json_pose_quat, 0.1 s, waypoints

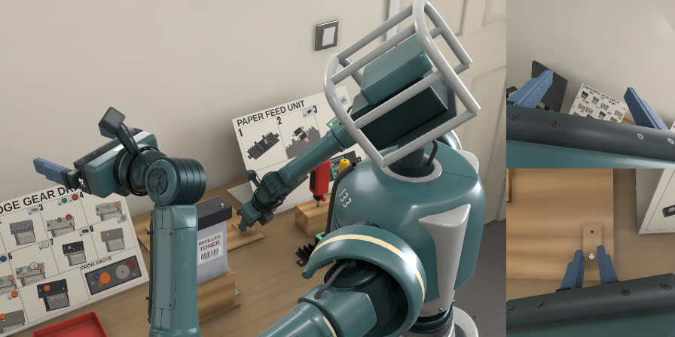R 508 -443 37, 47 -22 -86, -42 -91 0, 21. L 474 295 679, 95 -30 -11, -30 -95 7, 110. Base. Camera -97 1033 1184, 32 -80 -52, -93 -37 0
{"right": {"position": [0.508, -0.443, 0.037], "rotation": [0.057, 0.941, -0.207, 0.262], "gripper": 0.021}, "left": {"position": [0.474, 0.295, 0.679], "rotation": [0.124, 0.740, -0.091, 0.654], "gripper": 0.110}, "base": [0.000, 0.000, 0.000]}

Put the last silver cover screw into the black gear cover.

{"right": {"position": [0.510, -0.443, 0.030], "rotation": [0.057, 0.941, -0.205, 0.264]}, "base": [0.000, 0.000, -0.001]}
